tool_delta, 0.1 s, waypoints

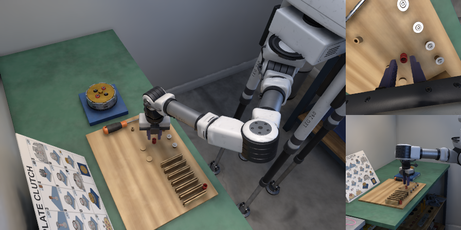R -13 878 588, 0 100 0, 100 0 7, 28. Base. Camera 933, 5 78 62, 100 -7 0

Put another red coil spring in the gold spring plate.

R500500510500500500500 B500500500
